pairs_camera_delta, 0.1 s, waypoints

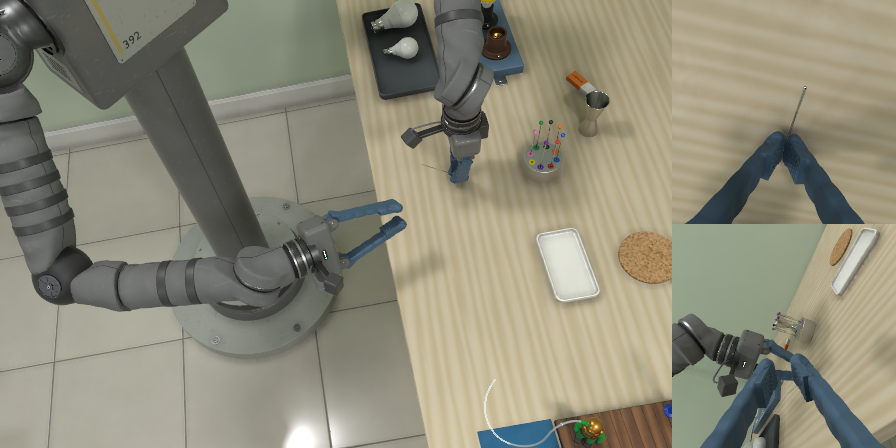R 98 -14 1168, 89 -39 23, 25 85 47, 16. L 232 -96 1319, 12 50 85, -14 -84 52, 0. Camera 1129, -12 -50 -86

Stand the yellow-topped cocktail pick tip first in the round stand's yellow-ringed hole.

R: position x=+14 y=-46 z=+15 rotation rx=+17.6 ry=-6.2 rz=-1.8 | L: position x=-6 y=-5 z=-50 rotation rx=-7.3 ry=+8.5 rz=+13.3 grip=+1
